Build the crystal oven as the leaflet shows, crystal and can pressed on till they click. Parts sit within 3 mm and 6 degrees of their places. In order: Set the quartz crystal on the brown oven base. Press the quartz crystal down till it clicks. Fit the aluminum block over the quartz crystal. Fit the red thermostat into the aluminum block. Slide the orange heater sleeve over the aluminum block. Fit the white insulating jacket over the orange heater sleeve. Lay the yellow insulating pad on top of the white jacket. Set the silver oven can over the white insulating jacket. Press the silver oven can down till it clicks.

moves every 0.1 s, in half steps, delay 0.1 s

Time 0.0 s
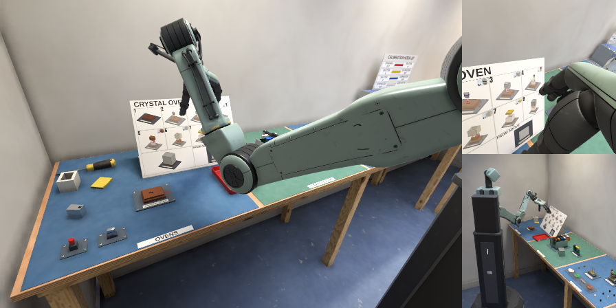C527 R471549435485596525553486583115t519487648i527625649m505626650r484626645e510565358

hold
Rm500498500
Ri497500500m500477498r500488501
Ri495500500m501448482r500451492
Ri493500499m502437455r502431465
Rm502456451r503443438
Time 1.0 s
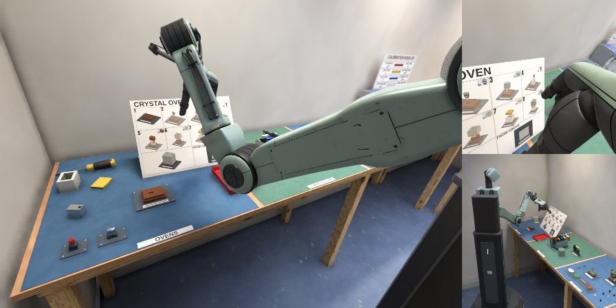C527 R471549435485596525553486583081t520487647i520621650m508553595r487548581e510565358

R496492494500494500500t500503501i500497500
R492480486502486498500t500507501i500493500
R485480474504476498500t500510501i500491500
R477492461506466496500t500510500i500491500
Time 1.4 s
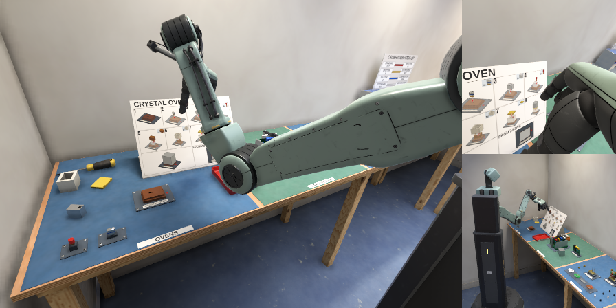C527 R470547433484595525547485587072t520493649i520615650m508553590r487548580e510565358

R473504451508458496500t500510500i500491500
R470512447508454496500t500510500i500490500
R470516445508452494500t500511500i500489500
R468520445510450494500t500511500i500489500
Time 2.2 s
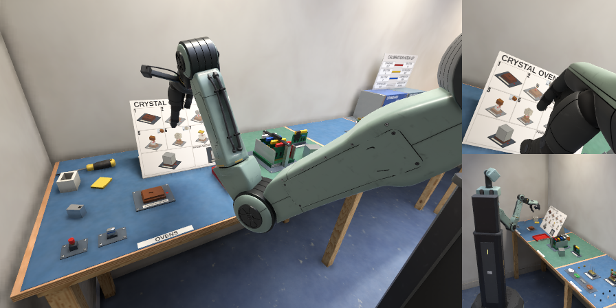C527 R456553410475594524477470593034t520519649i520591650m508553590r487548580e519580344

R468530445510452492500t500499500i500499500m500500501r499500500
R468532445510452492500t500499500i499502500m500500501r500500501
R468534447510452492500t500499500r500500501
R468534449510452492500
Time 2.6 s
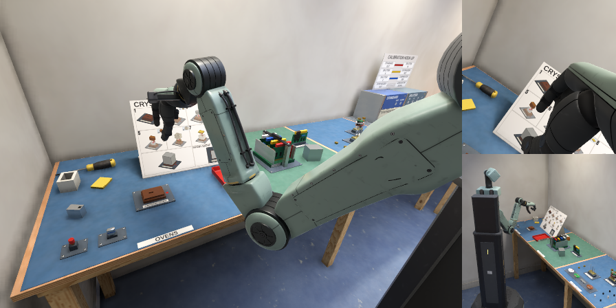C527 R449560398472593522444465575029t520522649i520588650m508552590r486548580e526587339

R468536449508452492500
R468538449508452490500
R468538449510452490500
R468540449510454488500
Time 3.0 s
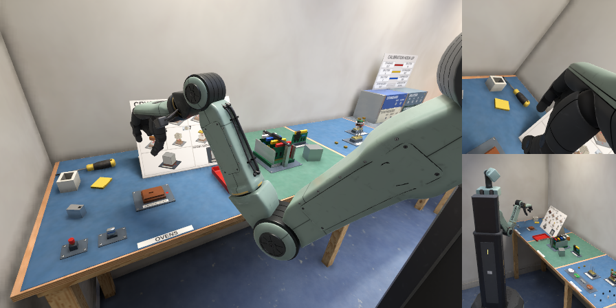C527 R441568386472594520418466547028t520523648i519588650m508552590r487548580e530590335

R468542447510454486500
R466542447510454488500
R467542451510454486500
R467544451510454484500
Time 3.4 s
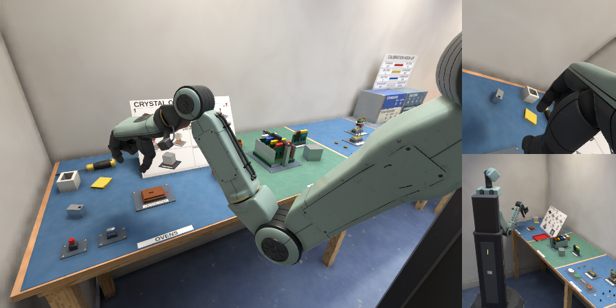C527 R434577374474595519405472512028t520523648i519588650m508552590r487548580e531591333

R467546451510456484500
R469546453508458486500
R473544457506462486500
R477540463506468486500
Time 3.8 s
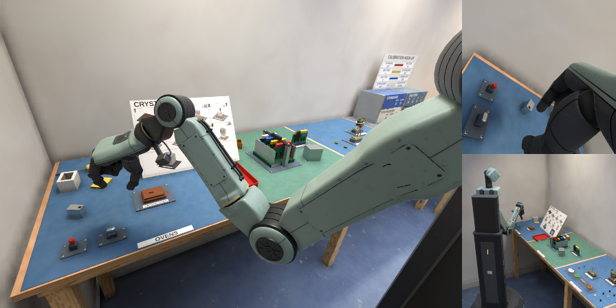C527 R428587364479596519404484478028t520523648i519588650m508552590r487548580e528589332

R481538471504474488500
R485536476502478492500
R489532482502484494500
R492526488502490496500
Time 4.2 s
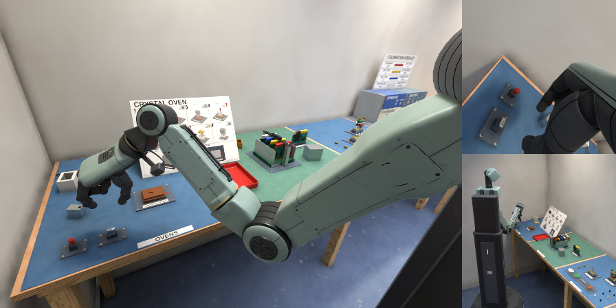C527 R424595357483597519409492459028t520523648i519588650m508552590r487548580e524588332

R496520494502494498500
R500514498
R500506500
R500502500
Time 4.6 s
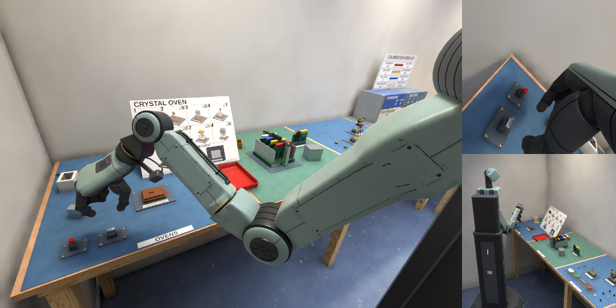C527 R423600356484597519411495455028t520523648i519588650m508552590r487548580e524588331

hold
hold
R500502498
R504516488500498500500t500504500i500497500
R511532480t499505500i500496500
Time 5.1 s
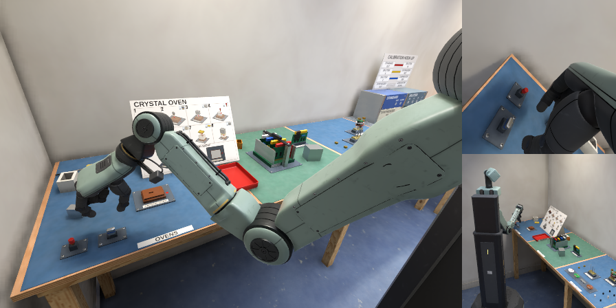C527 R423600356484597519411494456028t520523648i519588650m508552590r487548580e524588331

R511542482i500496500
R506544488t500504500i500496500
R502538494t500503500i500496500
R500528500t500503500i500496500
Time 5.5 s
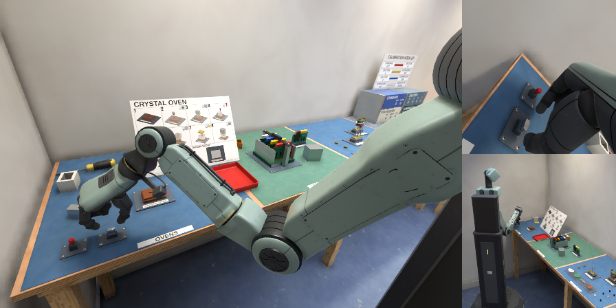C527 R425608352484597519411494455021t519529648i520584650m508552590r487548580e529591328

R500518500498498500500t500503500i500496500
R500510500t500504500i500496500
R500504500500500500500i500496500
Rt500504500i501496500
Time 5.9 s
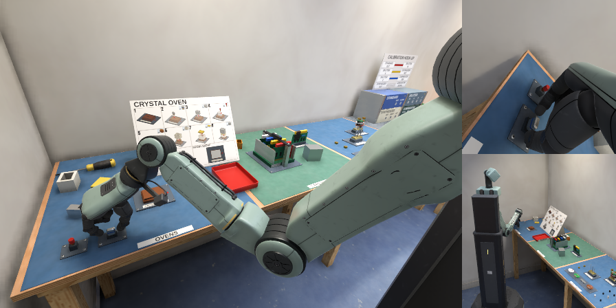C527 R425613352484597518411494454014t519533648i520580650m508552590r487548580e530592327

Rt500504500i501495500
Ri501496500
Rt500504500i500496500
Rt500504500i500496500
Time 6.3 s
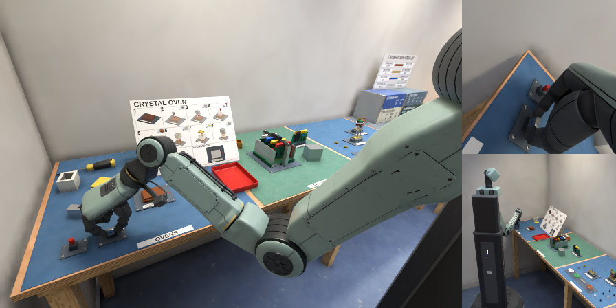C527 R425613352484597519411494454007t520537649i521574650m508552590r487548580e530592327

Rt500501500i500499500
Rt500504498i500495498m500500498r500500498
Rt501508497i501492497m500499496r500500496
Rt501510497i502491497
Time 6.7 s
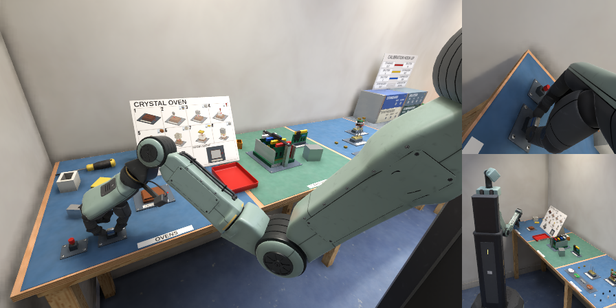C527 R425613352484597519411494454006t519538649i521573650m508553589r487548579e530592327

Rm500500496r500500496
Ri501492498m500500496r500500497
R500496500m500500496r500500497
R502478502m500500496r500501497
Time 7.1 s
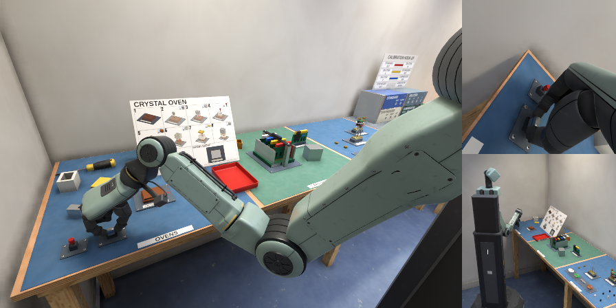C527 R425613352484597519411494454004t520538648i522572650m508552584r487548574e530592327

R502460506500500502500
R505452520500500504500m500500496r500501497
R513452538498500508500
R522458567498500510500m500501497r500501497
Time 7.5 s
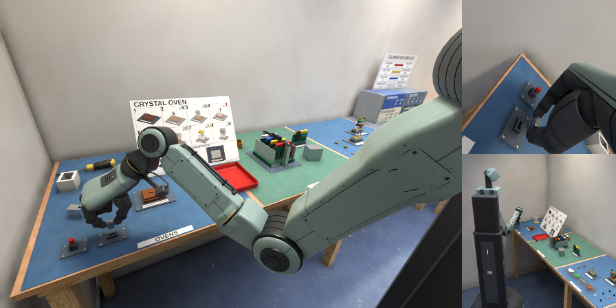C527 R425606354483597519411493454004t520539648i521572650m508552580r487549571e529591329

R529468591498500510500
R529478601
R529488601500502502500m500501499r500502499
R525498591502504496500
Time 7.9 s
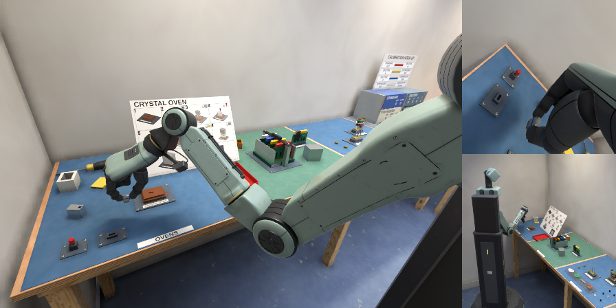C527 R431598372476596517412486454005t520539648i521572650m508553577r487550568e530589338

R522504577502504492500
R516512563502502490500
R513522548502502492500
R507526528500502494500
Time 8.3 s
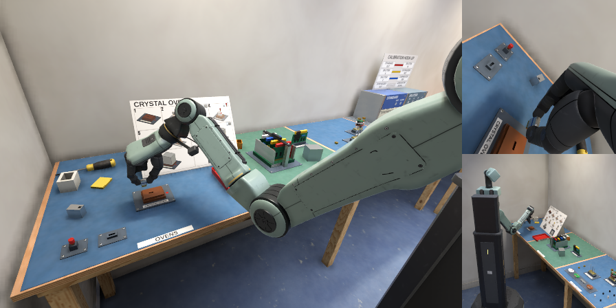C527 R436599390481596518411490456005t520539648i521572650m508554576r486552567e529585347

R504524514
R502518506
R502512500
R500506498
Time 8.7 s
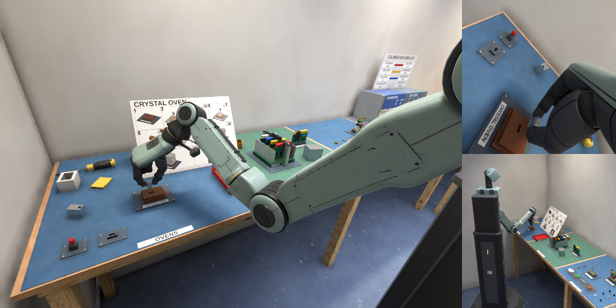C527 R437604394483597518410492457005t520539648i521572650m508554576r486552567e529584348

hold
hold
hold
R500508500
R502514500
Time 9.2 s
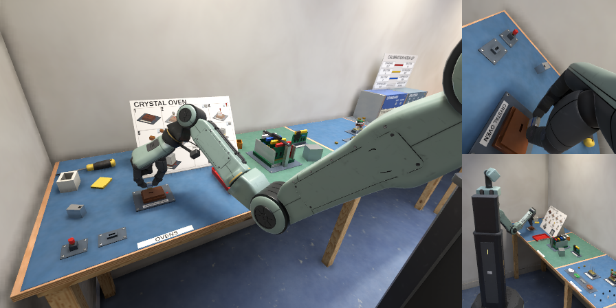C527 R437605394483597518410493457005t520539648i521572650m508554576r486552567e530585348

R502514500
R502510500
hold
R500500500
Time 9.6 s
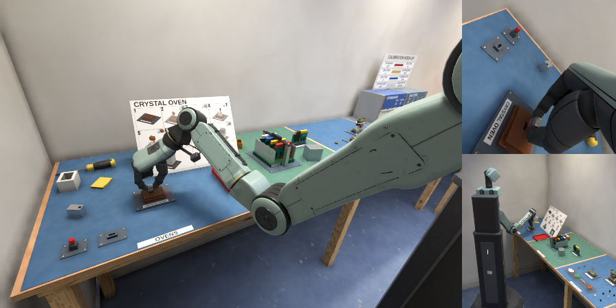C527 R437608394483597518410493457005t520539648i521572650m508554576r486552567e530585347

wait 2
R500502500
R500502500498500500500
R500504500
R500506500
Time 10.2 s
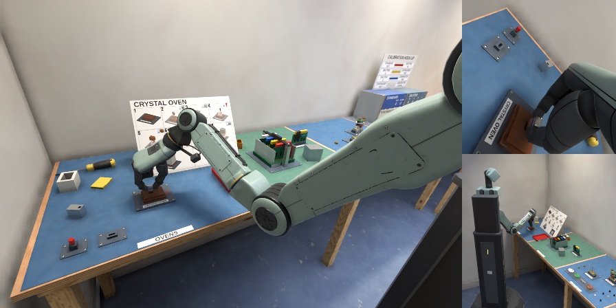C527 R437608394483597518410492457005t520539648i521572650m508554576r486552567e530585347

R500508500
R500508500
hold
hold
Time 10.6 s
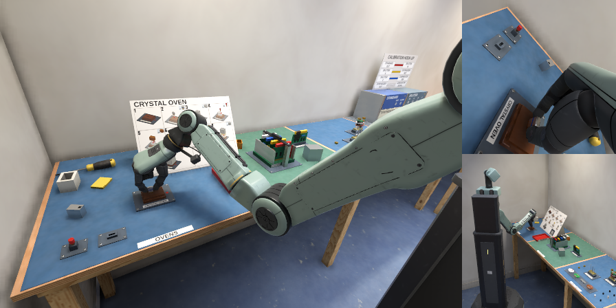C527 R437610394483597517410492457005t520539648i521572650m508554576r486552567e531586347

hold
R500502500t500506499i501493498
Rt500502499i500498499
R500502500t500499500i500501500
hold
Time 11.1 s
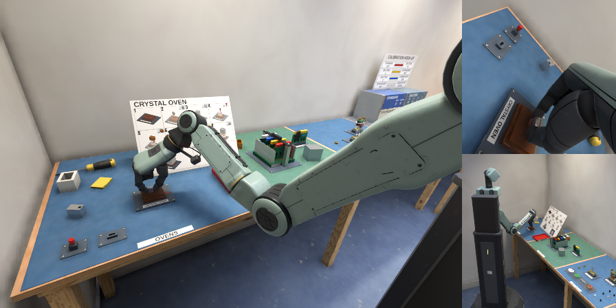C527 R437610394483597517410492457006t519538648i521572650m508554576r486552567e531586347

Rt500499500i500501500
R500498500i500501500
R502486500498500500500t500497500i499503500
R504472502496500498500t501493500i499508500m500499503r500498503
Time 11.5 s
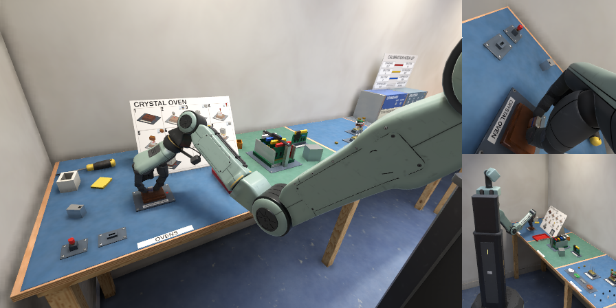C527 R437610394483597517410492457009t519536648i521574650m508554576r486552567e531586347

R512470508494500494500m500498505r500497507
R518476513490500490500t500497500m500499509r500497508
R518486513488500488500m500501506r500499507
R516496510488500490500m500500503r500499505
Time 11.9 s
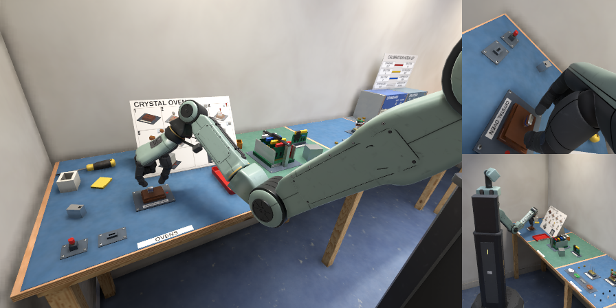C527 R440604396489599512410495457018t520530648i520582650m508552583r487549575e529583351

R512502508492500492500m500500503
R508506504496500494500r500500502
R504508502498500498500m500500503
R502508500m500500503
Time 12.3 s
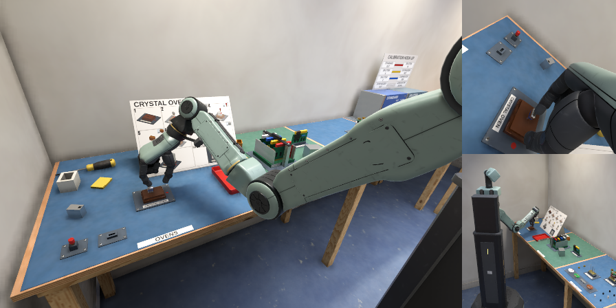C527 R443605397494600506409497458018t519530648i520582650m508552587r487548579e527580354

R500508500
R500512500
R500516500
R500518500
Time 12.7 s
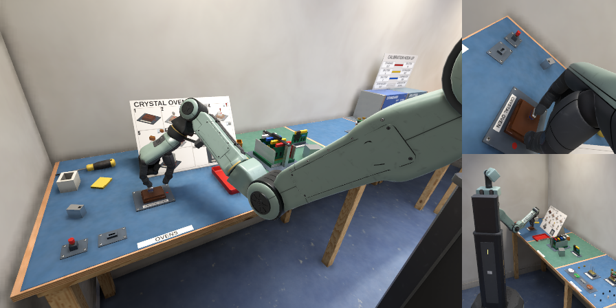C527 R443605397493600506410496457017t519530648i520582650m508552589r487549579e528580354

R502522500
R502524502
R502526502i499501501
R502528500
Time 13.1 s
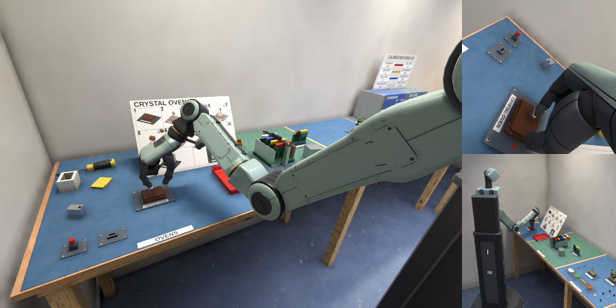C527 R443606397492599506410495457017t519531648i520582649m508552589r487549579e528581354

R502530500
hold
hold
R500520502t500495501i499506501
R500508502t500492501i499511501
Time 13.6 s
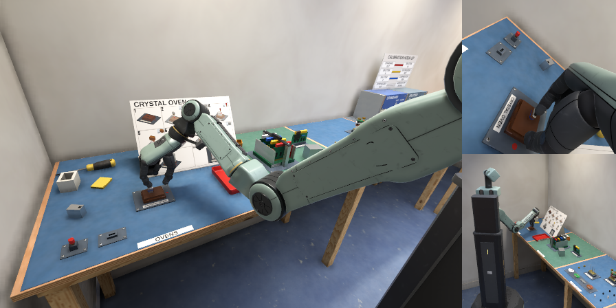C527 R443606397491599506410494457017t519531648i520581650m508552589r487549579e528581354

R498488500t500490500i499516500
R492468496502502498500t500489500i499521500
R478452489506506508500t500489500
R463454479508510516500i500503500
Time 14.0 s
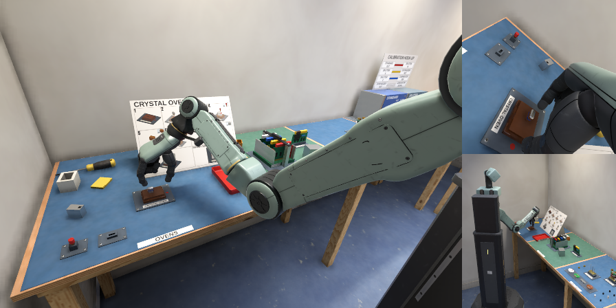C527 R442603397493600506409496458036t519520649i519598650m508552589r487549579e527580354

R441464468509514524500
R423474462509516526500
R411486457505518524500
R403492455501522522500
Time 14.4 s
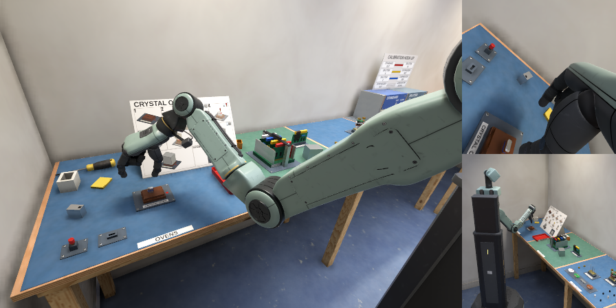C527 R427594390476596514407482468045t519512649i519601650m508552589r487549579e525583346

R401498455499522518500
R403504455500520512500
R411510459500520508500
R419514464500518504500
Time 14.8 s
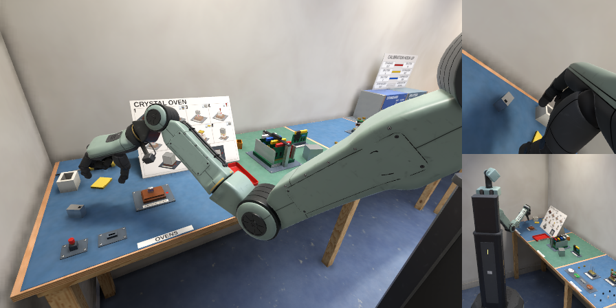C527 R408593382469593518406473482045t519512649i519601650m508552589r487549579e520582341

R435522470500514502500
R449528476502512502500
R468532485
R482528491502504500500
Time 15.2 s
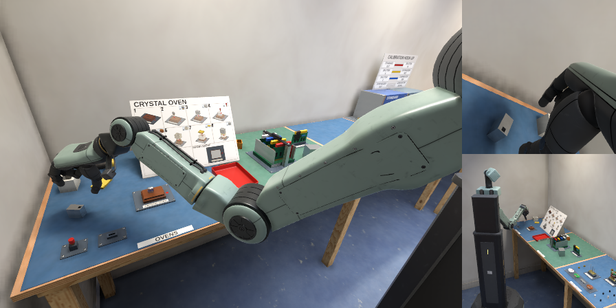C527 R393598375470593521404471493045t519512649i519601650m508552589r487549579e513579336

R494522498
R498514500
hold
hold
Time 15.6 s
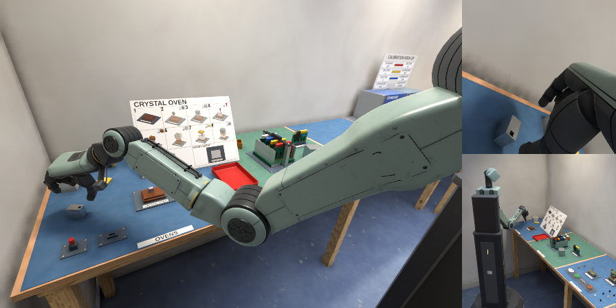C527 R390602374471593523404472494045t519512649i519601650m508552589r487549579e512579334

hold
R500514488500502502500t500504500i500498500
R501528478t500506500i500496500
R503538482
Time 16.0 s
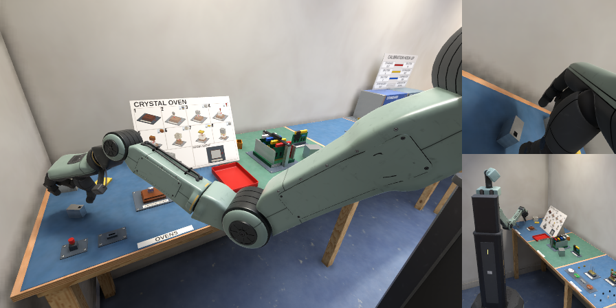C527 R390605373470593523405471495043t519514649i519600650m508552589r487549579e513580334

R500538494t500504500i500496500
R500534498t500504500i500495500
R500526500t500504500i500495500
R502516500t500504500i500494500
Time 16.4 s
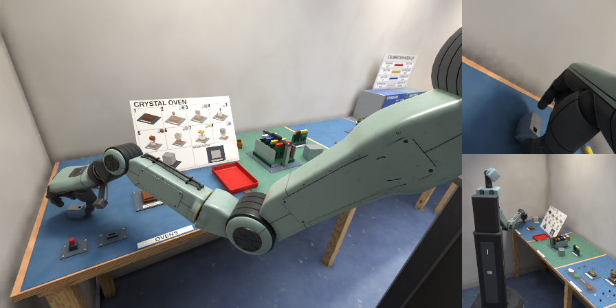C527 R390612371470593523405471495034t519520649i519594650m508552589r487549579e515582332

R502508500t500504500i500494500
R500506500t500504500i500494500
Rt501504500i501494500
Rt501505500i501493500
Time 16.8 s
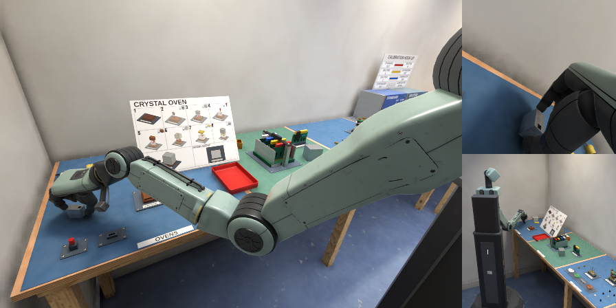C527 R391614371470593523405471495027t519524649i519587650m508552589r487549579e515582332

Rt501505500i501494500
Rt501505500i501494500
Rt501504499i500496499
Rt502508498i501491498m500500497r500500498
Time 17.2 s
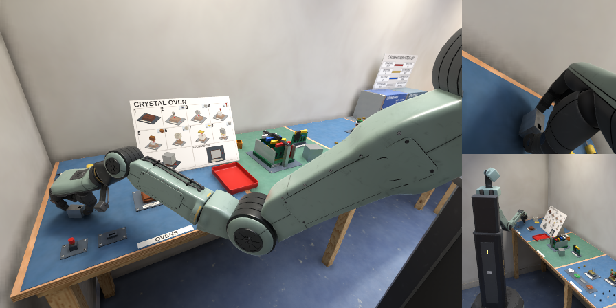C527 R391614371470593523404471495022t519526649i520582651m508552589r487549579e515582332

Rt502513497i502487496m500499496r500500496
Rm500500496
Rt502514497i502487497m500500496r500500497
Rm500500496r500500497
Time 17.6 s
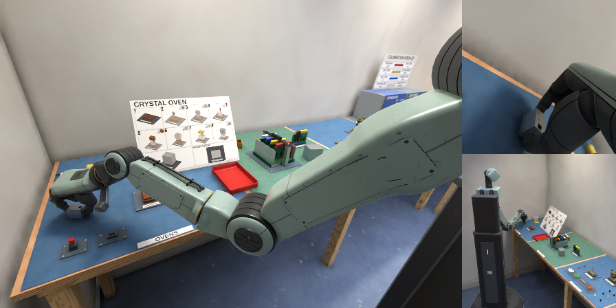C527 R391614371470593523405471495020t519527648i521581650m508552585r487549576e515582332

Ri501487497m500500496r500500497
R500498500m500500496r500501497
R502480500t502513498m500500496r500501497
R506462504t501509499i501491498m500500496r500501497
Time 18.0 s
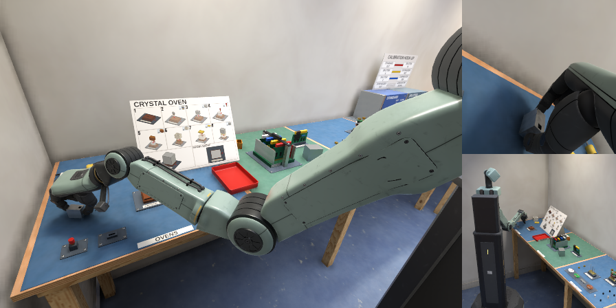C527 R391614371471593523404471495020t519528648i520581650m509552580r487549572e515582332

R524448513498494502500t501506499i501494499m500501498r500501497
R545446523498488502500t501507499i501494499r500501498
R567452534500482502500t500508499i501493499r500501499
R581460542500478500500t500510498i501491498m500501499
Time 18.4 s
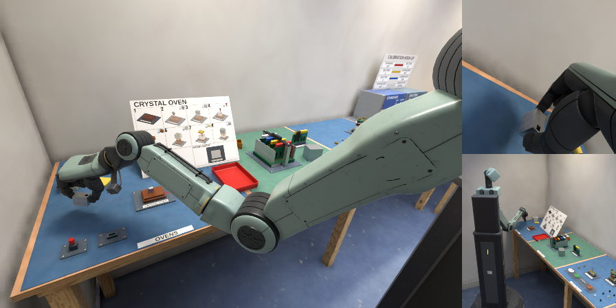C527 R398603374468592521405469490020t520527649i520581650m508553577r487551568e517583334

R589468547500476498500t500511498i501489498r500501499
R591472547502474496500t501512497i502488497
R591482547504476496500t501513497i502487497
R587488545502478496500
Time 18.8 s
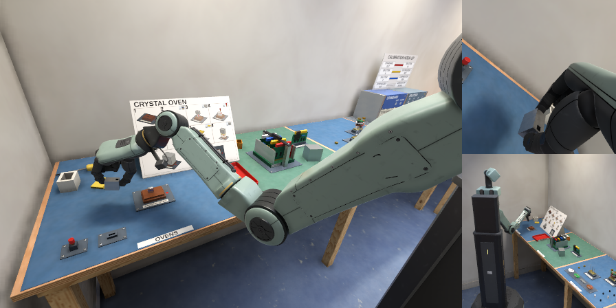C527 R417596384465592516409470472020t519528649i520580650m508554576r486552567e526586341

R579494540500478496500
R567500536498480496500
R553512530496484496500
R543520523496488498500
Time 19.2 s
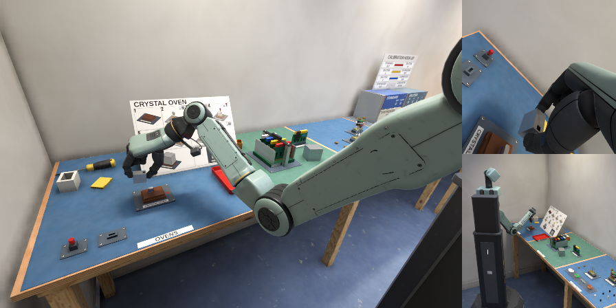C527 R433595392464593511414472458020t519528649i520580650m508554576r486552567e532586347

R530522515498492498500t501511498i502490498
R516522508t501507499i501494499
R506518504500498498500t500506499i500495499m500500501r500500501
R502512500
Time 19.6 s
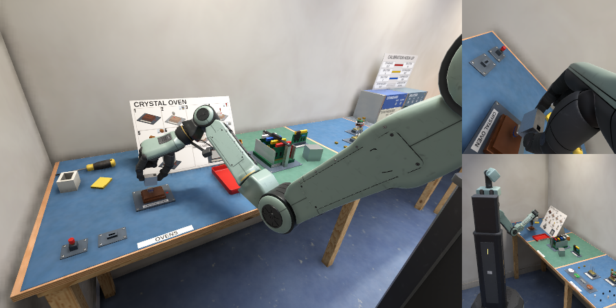C527 R439600395465593508415472454021t519528649i521581650m508554576r486552567e535587350

Rm500499502r500499502
hold
R500500500
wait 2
R498500498504500492500
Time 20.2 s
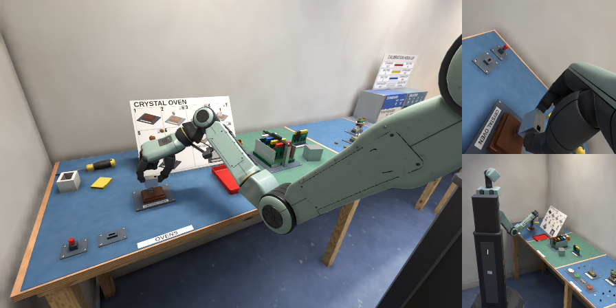C527 R439601395465593508416472454020t519527649i520581650m508553578r487551569e535587349

R496502498508498484500
R496502498508498486500t500507499i501493499
R498504500t500506499i501494499
R500504500
